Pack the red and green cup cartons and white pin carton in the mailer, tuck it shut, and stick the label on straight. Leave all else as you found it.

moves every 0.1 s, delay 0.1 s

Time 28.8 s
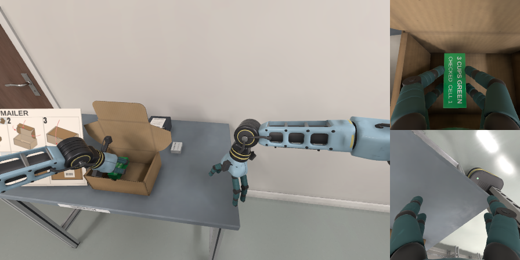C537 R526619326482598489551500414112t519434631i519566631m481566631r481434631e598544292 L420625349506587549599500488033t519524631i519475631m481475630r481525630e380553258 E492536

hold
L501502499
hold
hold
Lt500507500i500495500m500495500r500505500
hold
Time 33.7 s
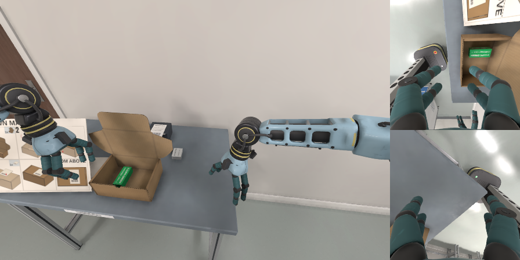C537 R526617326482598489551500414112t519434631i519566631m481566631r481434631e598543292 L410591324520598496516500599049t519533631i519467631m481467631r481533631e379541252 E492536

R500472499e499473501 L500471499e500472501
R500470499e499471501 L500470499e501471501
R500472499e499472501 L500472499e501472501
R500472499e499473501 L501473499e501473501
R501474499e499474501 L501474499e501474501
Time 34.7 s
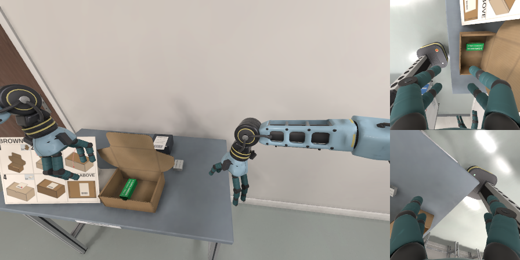C537 R526619326482598489551500414112t519434631i519566631m481566631r481434631e598543292 L410592324520598496516500599049t519533631i519467631m481467631r481533631e379541252 E492536

hold
hold
R501499499
L501498499
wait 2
B501503498
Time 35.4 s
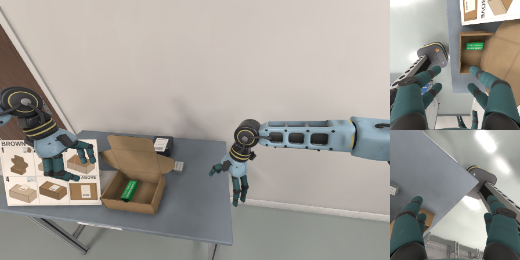C537 R526619326482598489551500414112t519434631i519566631m481566631r481434631e598544292 L410592324520598496516500599049t519533631i519467631m481467631r481533631e379542251 E492536

B504509492
B508518486
B511526480
B514532474
B517539468
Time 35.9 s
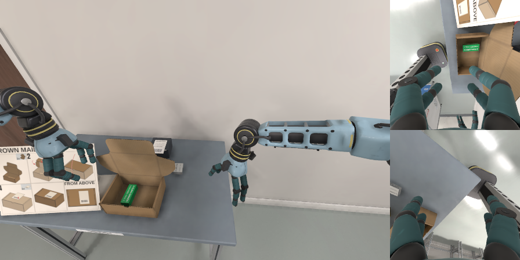C537 R526619327482598489551500414112t519434631i519566631m481566631r481434631e599544293 L410592324520598496516501599049t519533631i519467631m481467631r481533631e380542250 E492536

B520545464
B522550459
B525554456
B527558453
B528560451
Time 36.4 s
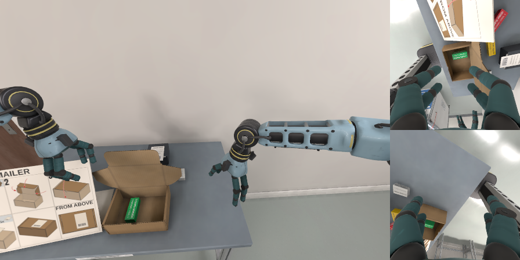C537 R526619327482598490551500414112t519434631i519566631m481566631r481434631e598544293 L410592324520598496516500599049t519533631i519467631m481467631r481533631e378542252 E492536

B528561450
B528562450
B528561450
B528560451
B526557453
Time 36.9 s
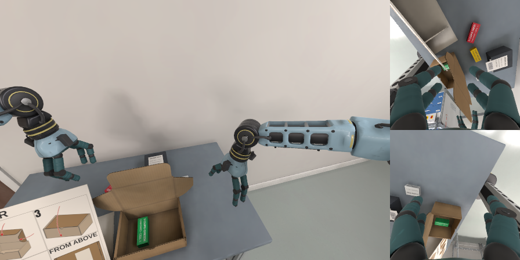C537 R527619327482598490551500414112t519434631i519566631m481566631r481434631e598544292 L410592324520598496516500599049t519533631i519467631m481467631r481533631e379542252 E492536

B524554456
B522549460
B520544464
B517538469
B514532475
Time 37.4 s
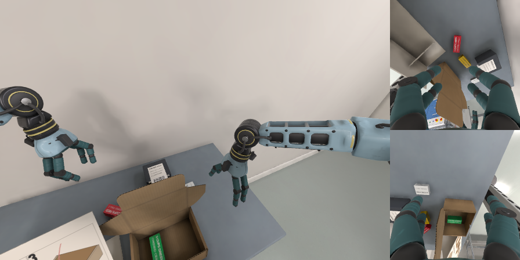C537 R527619326482598489551500414112t519434631i519566631m481566631r481434631e599544292 L411592324521598496516500599049t519533631i519467631m481467631r481533631e380542251 E492536

B511524481
B507516486
B503509492
hold
hold
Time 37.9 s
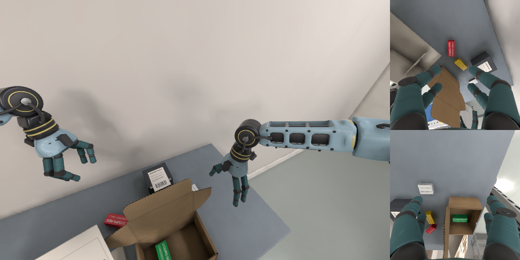C537 R527619326482598489551500414112t519434631i519566631m481566631r481434631e599544292 L411592323520598496516500599049t519533631i519467631m481467631r481533631e379542251 E492536

hold
hold
hold
hold
hold
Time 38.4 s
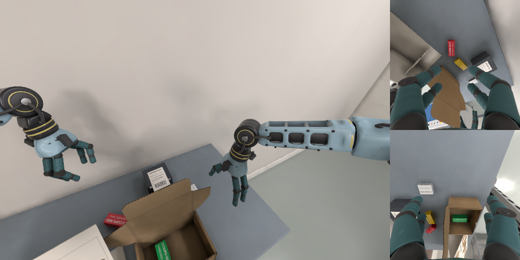C537 R526619326482598489551500414112t519434631i519566631m481566631r481434631e598543292 L410592324520598496516501599049t519533631i519467631m481467631r481533631e379542251 E492536

hold
E502502
E518519
E544546
E570573
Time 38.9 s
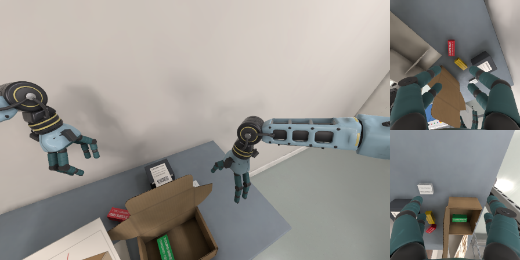C543 R537617324481598491542500409112t519434631i519566631m481566631r481434631e604541282 L421590333520598494526500597049t519533631i519467631m481467631r481533631e382539265 E498542

E581585
E570574
hold
hold
hold
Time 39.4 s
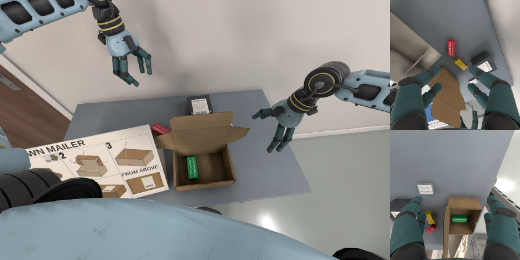C560 R562611313479598497515500401112t519434631i519566631m481566631r481434631e615535254 L453584354517598489552500586049t519533631i519467631m481467631r481533631e397533299 E514560

hold
hold
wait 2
R500507507t500508500i500492500m500492500r500508500 L501512497t500507500i500493500m500493500r500507500
R501516516t500512500i500488500m500488500r500512500 L502526494
R501526528t500511500i500489500m500489500r500511500 L504542492
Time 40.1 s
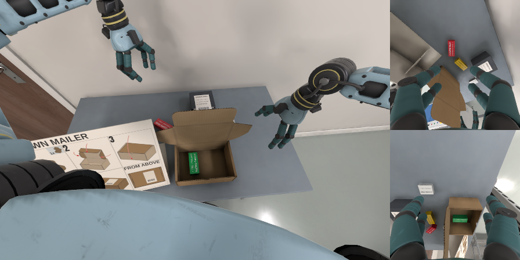C561 R562613315479598497515500401102t519441632i519559632m481559632r481441632e614536256 L454587354517598489552500585059t519538631i519463631m481463631r481537631e396534300 E514560

R500532536t500502501i500497501m500497501r500503501 L505553490
R498537540t500512501i500481501m500481501r500519501 L506560488
R496539541t500503500i500496500m500496500r500504500 L506562487i500499500
R492541540502501500500t500513500i500480500m500480500r500520500 L505563486e501516504
R486541538t500497499i500504499m500504499r500496499 L506563486e504515506
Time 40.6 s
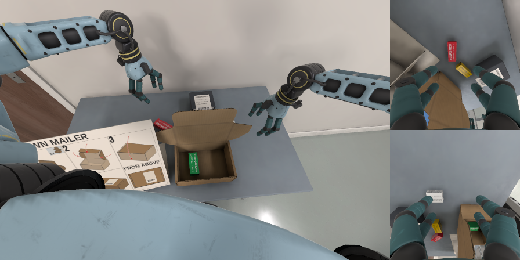C561 R561628331479598496515499401076t519453632i519545633m481545633r481455633e605544270 L456611350517598488552501585063t519540631i519461631m481460631r481540631e396542300 E514560

R478542533i500506499m500506499r500494499 L505563487e507514508
R471541528t500494499m500510498r500490498 L505563488
R465539522i500505499 L505562489501499499500
R464535517 L504558490
R469529512501501499500m500501500r500499500 L503549492
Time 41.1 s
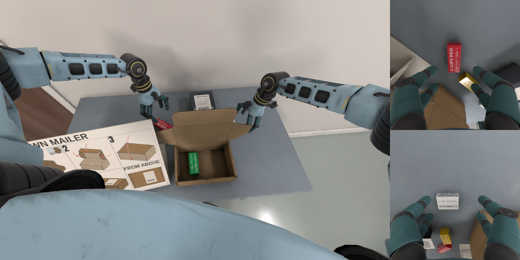C561 R550644343479598496514499401085t519449631i519550632m481551631r481449631e589557281 L458638345518598488552501586063t519540631i519460631m481460631r481540631e399548304 E514560

R476522508 L502537494
R486513504501501500500 L502522496
R493506501
hold
L500500499
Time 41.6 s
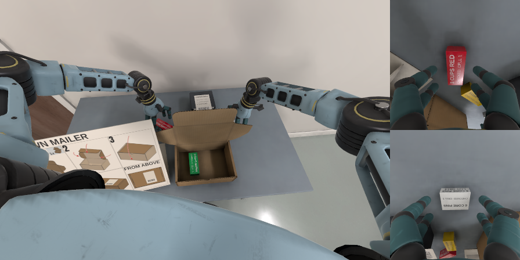C561 R543650345479598497513500401086t519449631i519551631m481551631r481449631e582562284 L459648344518598489551500586063t519540631i519460631m481460631r481540631e401552305 E514560

hold
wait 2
R501499498
R503499498
hold
hold
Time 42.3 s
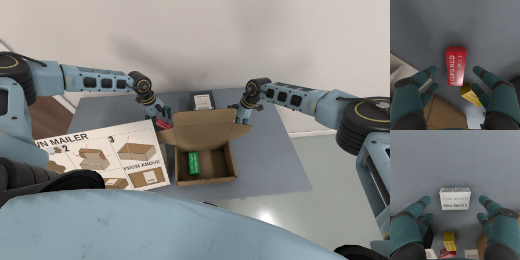C561 R544650345479598497513500401086t519449631i519551631m481551631r481449631e583561284 L458648344518598489551500586063t519540631i519460631m481460631r481540631e401552305 E514560

hold
hold
R501507498500499500500t500504500i500496500m500495500r500505500 L501508498t500495500i500504500m500505500r500495500
R501514498500497500500 L502518498
R501518498t500504500i500496500m500495500r500505500 L501523499t500495500i500505500m500505500r500495500
R501518499t500504500i500496500m500495500r500505500 L501522499t500495500i500505500m500505500r500495500
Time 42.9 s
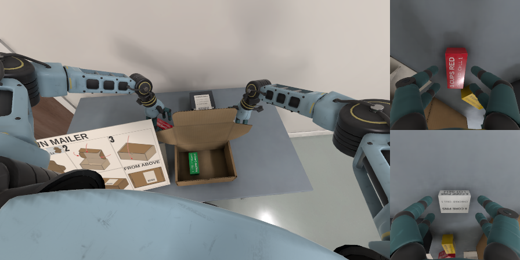C561 R544654345479598496515499401079t519453631i519547631m481547631r481453631e581564284 L459652344518598489552500586055t519535631i519464631m481464631r481535631e403555307 E514560

R501512498t500505500i500496500m500495500r500505500 L500515499t500495500i500505500m500505500r500495500
R501506498i500496500m500495500r500505500 Lt500495500i500505500m500505500r500495500
Rt500505500i500496500m500495500r500505500 Lt500495500i500505500m500505500r500495500
Rt500505500i500496500m500495500r500505500 L501500498t500495500i500506500m500505500r500495500
Rt500505500i500496500m500495500r500505500 Lt500495500i500506500m500505500r500495500
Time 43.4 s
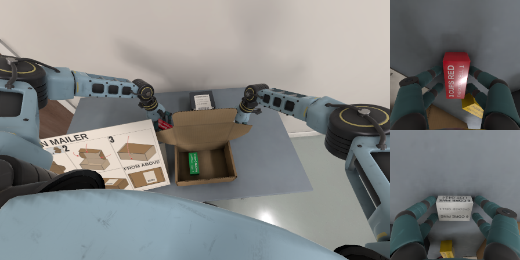C561 R544657345479598496516500401065t519461631i519541631m481539631r481460631e580566284 L459656344518598489551500586039t519527631i519472632m481472631r481528631e404556307 E514560

Rt500505500i500496500m500495500r500505500 Lt500495500i500506500m500505500r500495500
Rt500505500i500495500m500495500r500505500 Lt500495500i500506500m500505500r500496500
Rt500500499m500500499r500499500 Lt500500499i500501499m500499500r500496500
Rt500502500i500497500m500497500r500503500 Lt500496499i500507498m500505499r500495499
Rt500506499i500492499m500491499r500509499 Lt500492497i500513496m500511497r500490497
Rt500510499i500486498m500485498r500516498 Lt500489497i500517495m500517495r500486496
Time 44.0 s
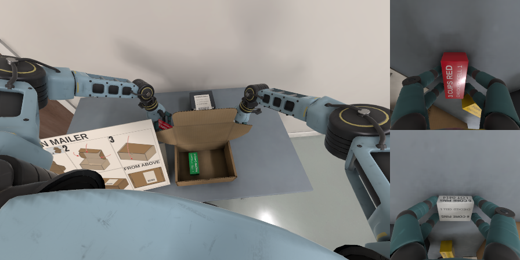C561 R544657345479598496516500401059t519464631i519538631m481538631r481463631e580566284 L459656344518598489551500586034t519524631i519474631m481474631r481524631e404557307 E514560

Rt500511499i500484498m500483498r500517498
R500492498t500510499 L500491499m500515496
R500479498 L501478499
R505463497500507499500 L504462500
R512450495499520497500e523458496 L510447501e493477498
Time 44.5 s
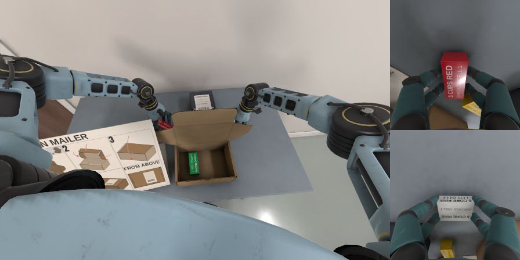C561 R544654345479598497515500401057t519465631i519538631m481537631r481464631e583562283 L459653344518598489551500586033t519524631i519475631m481475631r481524631e402554306 E514560

R520442492498533496500e528450492 L517439502
R527440490497543495500e529449486 L522435503
R532440489498547495500e528453483 L526435504
R535442489498548496500e526454478 L529435505
R536442488499548497500 L531436505
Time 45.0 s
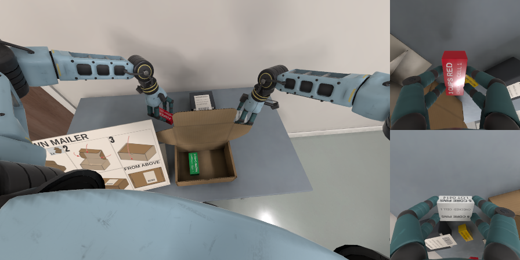C561 R555628342487599505459499409057t519465631i519538631m481537631r481464631e595541278 L468625346518598490551499586033t519524631i519475631m481475631r481524631e402544306 E514560

R538444487499548498500e524464472 L532437505
R539445487500547498500e525472469 L533437505500501500500
R540445487501547499500 L533437505
R541445487502547499500 L533438506
R541445487503547500500e520483468 L533439506
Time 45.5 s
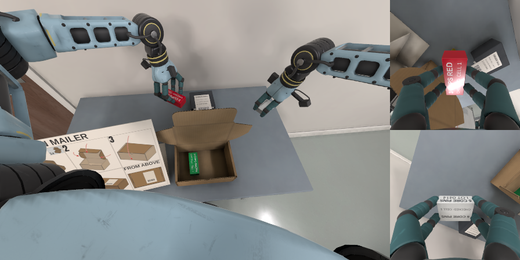C561 R571605338495599513411502455057t519465631i519538631m481537631r481464631e605528264 L481599349518598490552500586033t519524631i519475631m481475631r481524631e410535309 E514560

R540446488504546501500e518487469 L533440505
R538447488504545501500 L532440505
R534452489504540502500 L528446504
R527461491504533502500 L522456503500500500500
R518473494503523501500 L515470502
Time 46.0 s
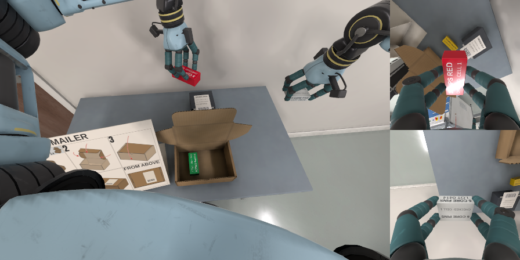C561 R585586334502598519400501509057t519465631i519538631m481537631r481464631e611522252 L492578352518598489552500585033t519524631i519475631m481475631r481524631e422526312 E514560

R509484496502513500500 L508483500
R504493498 L502493500
R500497499500502500500
hold
hold
